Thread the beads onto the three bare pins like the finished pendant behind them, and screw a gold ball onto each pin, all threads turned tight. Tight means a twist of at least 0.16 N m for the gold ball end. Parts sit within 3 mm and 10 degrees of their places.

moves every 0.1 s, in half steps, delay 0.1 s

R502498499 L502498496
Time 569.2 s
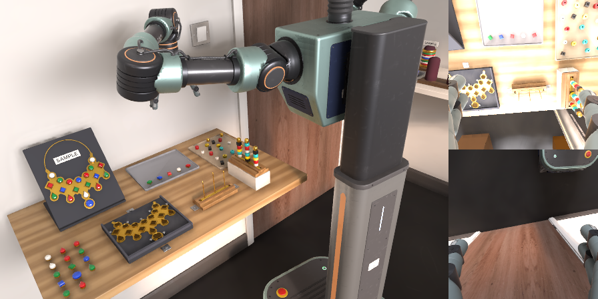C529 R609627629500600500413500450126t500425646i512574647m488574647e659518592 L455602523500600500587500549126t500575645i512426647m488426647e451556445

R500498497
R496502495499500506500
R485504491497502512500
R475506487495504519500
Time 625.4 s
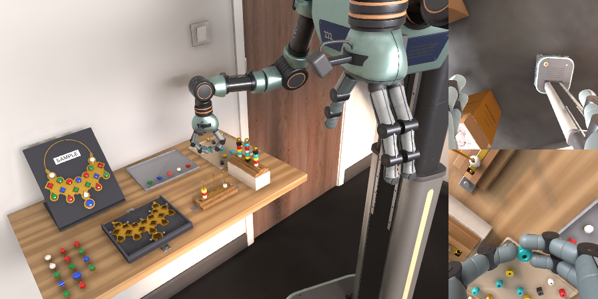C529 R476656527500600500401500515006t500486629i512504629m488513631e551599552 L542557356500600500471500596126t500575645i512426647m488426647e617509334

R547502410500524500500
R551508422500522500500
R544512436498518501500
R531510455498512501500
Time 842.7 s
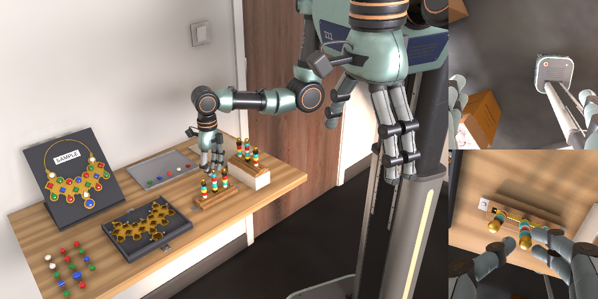C529 R480652495500600500538500592017t500483646i512517647m488517646e556604518 L542557355500600500471500596126t500575645i512426647m488426647e617509334

R504498502498382501500
R505500504500382500500
R505500504500384500500
R504500505500384500500
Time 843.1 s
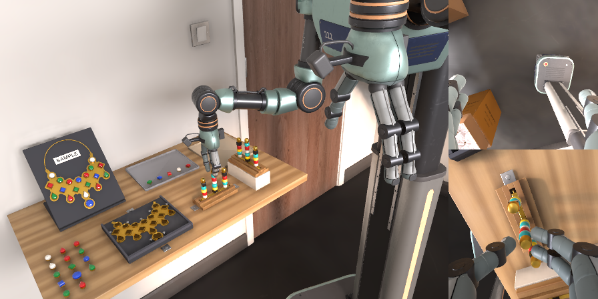C529 R481652495500600500456500590017t500483646i512517647m488517646e557604518 L542557355500600500471500596126t500575645i512426647m488426647e617509334

R504498505500384500500
R502498506500384500500
R502498506500382500500
R502500506500384500500
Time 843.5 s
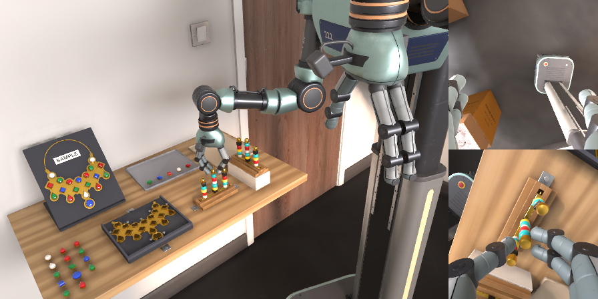C529 R481652496500600500404500526017t500483646i512517647m488517646e557604518 L542557355500600500471500596126t500575645i512426647m488426647e617509334

R501500504500384500500
R501498504500384500500
R499498506500384500500
R499500506500386500500
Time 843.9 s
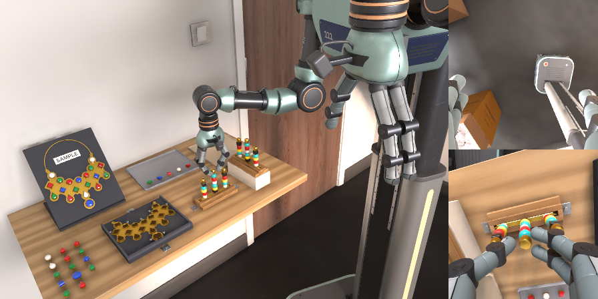C529 R481652496500600501422500437017t500483646i512517647m488517646e557604519 L542557355500600500471500596126t500575645i512426647m488426647e617509334

R498500504500384500500
R500498503500382500500
R500498503500382500500
R498498501500386500500
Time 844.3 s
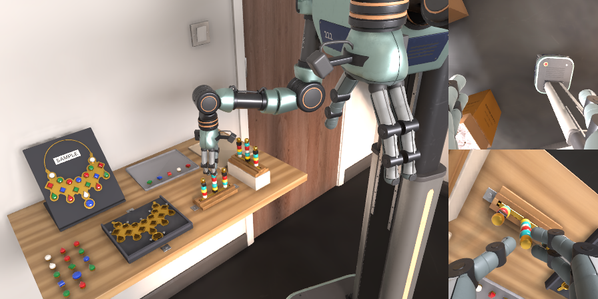C529 R481652497500600500485500401017t500483646i512517647m488517646e557604519 L542557355500600500471500596126t500575645i512426647m488426647e617509334

R498498501500386500500
R498498501500382500500
R498500501500384500500
R498500501500384500500
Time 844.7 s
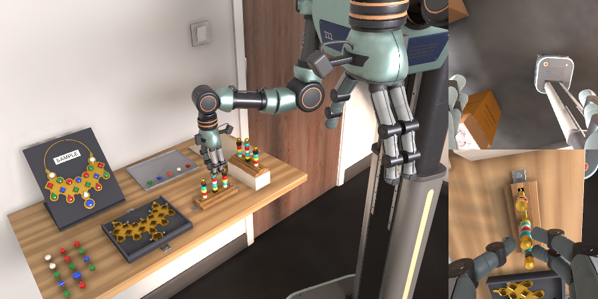C529 R480652496499600500563501423017t500483646i512517647m488517646e556604519 L542557355500600500471500596126t500575645i512426647m488426647e617509334

R500498500500384500500
R502498499500384500500
R502498499500402500500
R500498500500446500500
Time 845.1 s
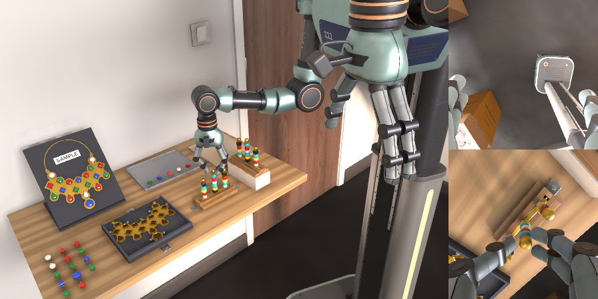C529 R480652496500600500600500495017t500483646i512517647m488517646e556604519 L542557355500600500471500596126t500575645i512426647m488426647e617509334

R501498502500482500500
hold
hold
Rt500506500i500495500m500496501
R500500503
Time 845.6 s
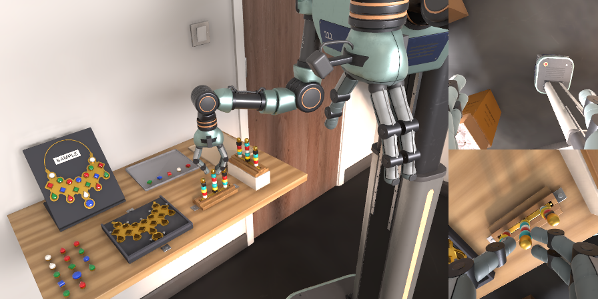C529 R480652496500600500599500510017t500483646i512517647m488517646e556604519 L542557355500600500471500596126t500575645i512426647m488426647e617509334

Rt500506500i500494500m500495500
Rt500506500i500494500m500494500
Rt500501500i500494500m500494500
Rt500503499i500498499m500497499
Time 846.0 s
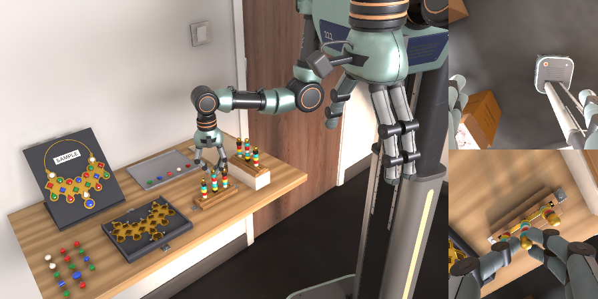C529 R480652496500600500599500510006t500488647i512511648m488512648e556604519 L542557355500600500471500596126t500575645i512426647m488426647e617509334

Rt500507496i500496497m500496497
Rt500511495i500494497m500494497
R502498503500518500500i500494497m500494497
R501498504500562500500i500494497m500493497
R501500504500598500500m500492497
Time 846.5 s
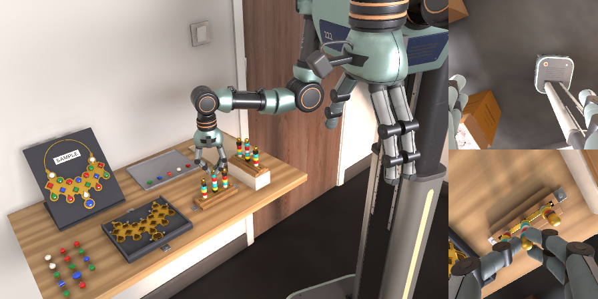C529 R480653496500600500600500506004t500490645i512510647m488512647e556604519 L542557355500600500471500596126t500575645i512426647m488426647e617509334

R502500506500612500500i500494498
R504500505498616501500
R504500505500616500500
R505500504500616500500
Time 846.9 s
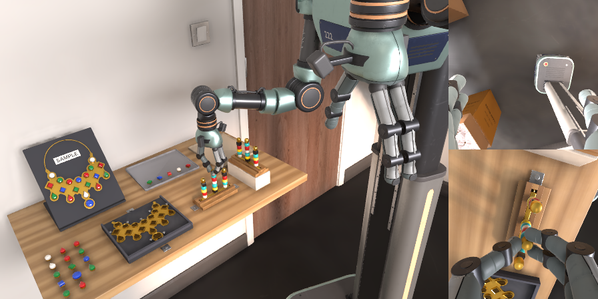C529 R480653497500600500576500435004t500490645i512510646m488512647e556604519 L542557355500600500471500596126t500575645i512426647m488426647e617509334

R504500502500616500500
R504500502500616500500
R504500502500616500500
R504500502500616500500
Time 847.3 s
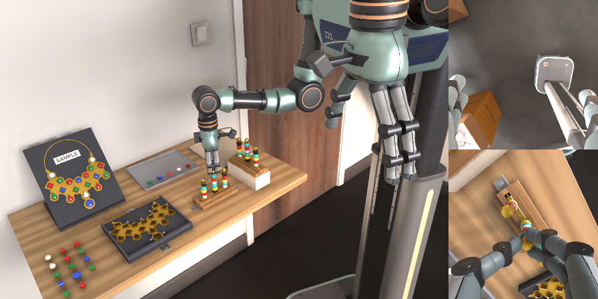C529 R481653497500600500502500400004t500490645i512510646m488512647e556604519 L542557355500600500471500596126t500575645i512426647m488426647e617509334

R503500500500616500500
R503500500500616500500
R503500500500616500500
R503500500500614500500
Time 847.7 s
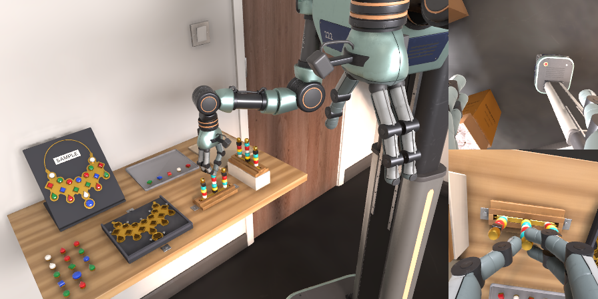C529 R481653496500600500426501432003t500490645i512509646m488512647e557604519 L542557355500600500471500596126t500575645i512426647m488426647e617509334

R502500499500614500500
R502500499500618500500
R502498499500618500500
R500500500500618500500
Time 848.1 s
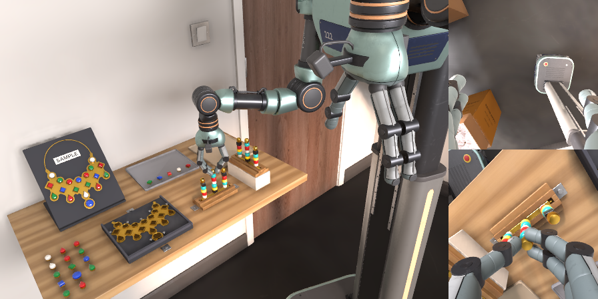C529 R481653496501600500400501508003t500490645i512509646m488512647e557604518 L542557355500600500471500596126t500575645i512426647m488426647e617509334

R500500500500618500500
R498498501500614500500
R498500501500614500500
R498500501501618502500
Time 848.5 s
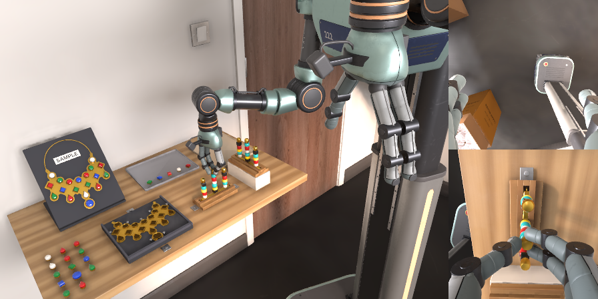C529 R481653495501600500440501580003t500490645i512510646m488512647e556604518 L542557355500600500471500596126t500575645i512426647m488426647e617509334

R500498503501616502500
R500498503500616500500
R498500504500616500500
R498498504500616500500
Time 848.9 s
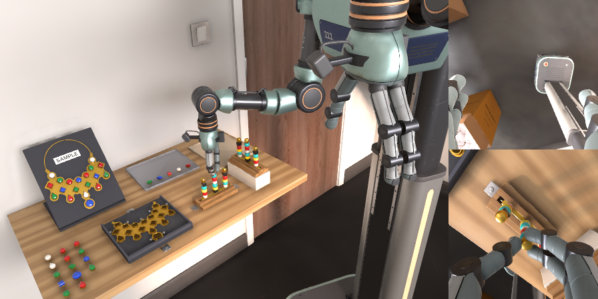C529 R481653495500600500521500598003t500490645i512510646m488512647e556604518 L542557355500600500471500596126t500575645i512426647m488426647e617509334

R498498504498614501500
R498498504498600501500
R500498503500554500500
R501498502500518500500
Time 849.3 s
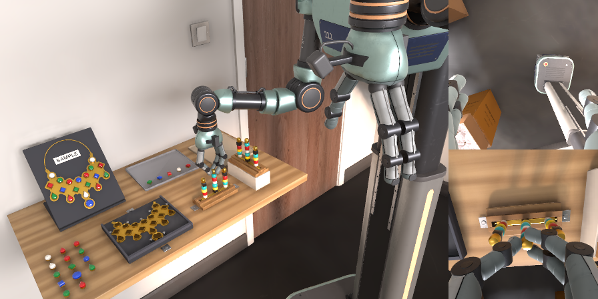C529 R480653495500600499585501553003t500490645i512510646m488512647e556604519 L542557355500600500471500596126t500575645i512426647m488426647e617509334

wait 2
Rt500505498i500497499m500495498
Rt500501500i500499500m500499500
Rt500499500i500501500m500501500
Rt500498500i500503500m500503500
Rt500496500i500504500m500504500
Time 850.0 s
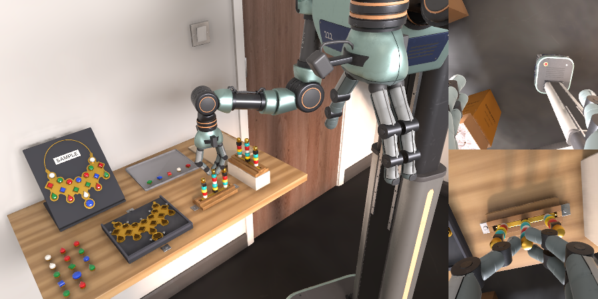C529 R480653495500600500588500547006t500489646i512511647m488513647e556604518 L542557355500600500471500596126t500575645i512426647m488426647e617509334

Rt500494500i500506500m500505500
Ri500506500m500504500
Ri500503500m500501500
hold
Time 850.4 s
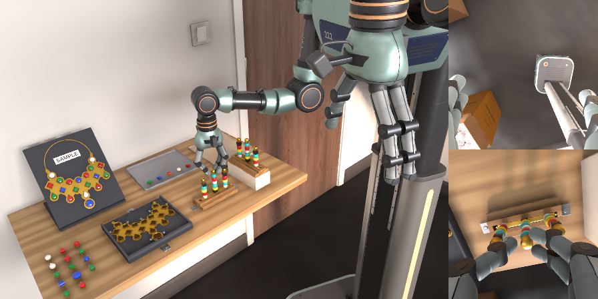C529 R480653495500600500588500547016t500484646i512516647m488517647e556604518 L542557355500600500471500596126t500575645i512426647m488426647e617509334

hold
R502500503500482500500m500499500
R502498503500440500500
R503498500500404500500
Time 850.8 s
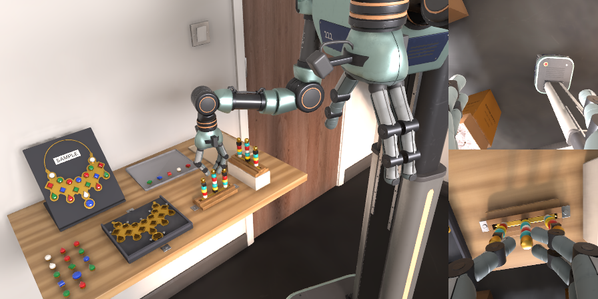C529 R480653495500600500578500562017t500482646i512517647m488517647e556604518 L542557355500600500471500596126t500575645i512426647m488426647e617509334

R503498500500386500500
R504498502500384500500
R504498502500382500500
R504498502500384500500
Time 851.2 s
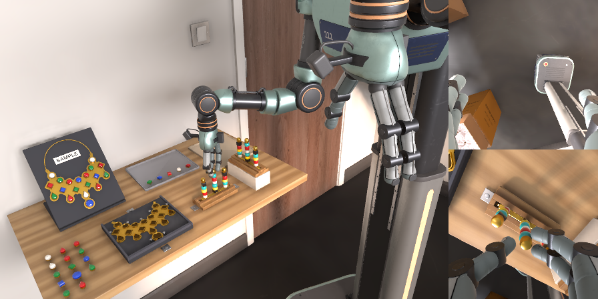C529 R481653495500600500507500600017t500482646i512517647m488517647e556604518 L542557355500600500471500596126t500575645i512426647m488426647e617509334

R504498502500384500500
R505498504500384500500
R505500504499386498500
R504500505499386498500
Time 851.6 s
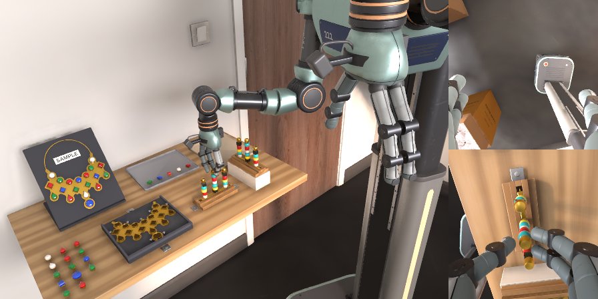C529 R481652495500600500438500579017t500482646i512517647m488517647e557604518 L542557355500600500471500596126t500575645i512426647m488426647e617509334

R502500506500382500500
R502498506498384501500
R501498504498386501500
R501498504500386500500
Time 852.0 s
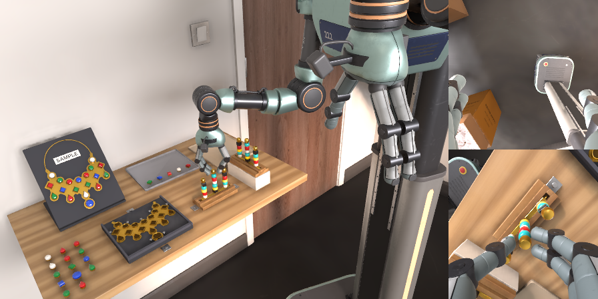C529 R481652496500600500400500506017t500482646i512517647m488517647e557604518 L542557355500600500471500596126t500575645i512426647m488426647e617509334

R501500504500384500500
R501500504500384500500
R499500506500382500500
R499498506500384500500
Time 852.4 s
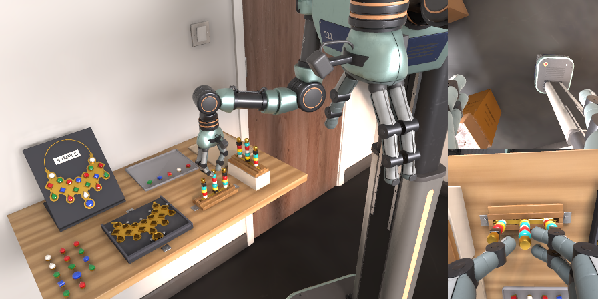C529 R481653496500600500429500429017t500482646i512517647m488517647e557604519 L542557355500600500471500596126t500575645i512426647m488426647e617509334

R498498504500386500500
R497498502500386500500
R498498501500382500500
R498498501500382500500
